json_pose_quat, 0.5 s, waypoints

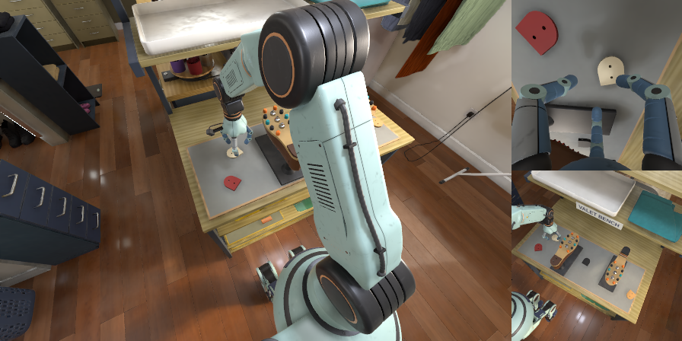R 511 49 90, -1 0 -100, 90 -43 -1, 65, tips 0 -41 147, 35 21 147, -35 20 147. Base. Camera 37 181 661, 49 -22 -84, -41 -91 0
{"arm": {"position": [0.511, 0.049, 0.090], "rotation": [0.003, -0.845, -0.534, 0.006], "gripper": 0.065, "thumb": [0.000, -0.041, 0.147], "index": [0.035, 0.021, 0.147], "middle": [-0.035, 0.020, 0.147]}, "base": [0.000, 0.000, 0.000]}

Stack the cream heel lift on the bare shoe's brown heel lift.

{"arm": {"position": [0.540, 0.059, 0.028], "rotation": [-0.001, -0.784, -0.620, -0.001], "gripper": 0.066, "thumb": [0.000, -0.040, 0.147], "index": [0.036, 0.021, 0.147], "middle": [-0.035, 0.021, 0.147]}}
